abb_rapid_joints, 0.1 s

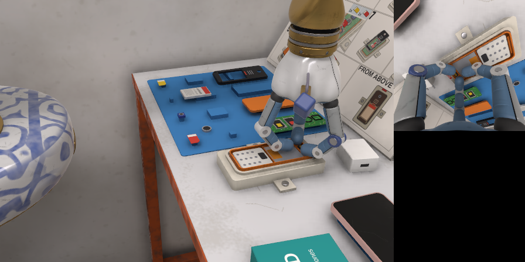R joints 19 38 1 97 -1 46 -130, 526 -152 21, -1 0 -100, -40 92 0, 14, tips 0 -16 133, 11 7 131, -13 8 132. Torso joints 451. Camera 228 -538 337, 30 80 -52, 93 -36 -1
MoveAbsJ [18.9,37.8,1.3,96.7,-1.5,45.8,-130.3], vmax, fine, tool0;
g_MoveTo 14.0;
Set_thumb [0.0,-16.3,133.2];
Set_index [11.5,6.8,131.3];
Set_middle [-13.3,7.7,132.4];
Set_torso [451.3];

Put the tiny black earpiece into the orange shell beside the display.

g_MoveTo 15.3;
Set_thumb [0.0,-17.8,133.3];
Set_index [11.2,6.7,131.2];
Set_middle [-14.3,8.2,132.4];
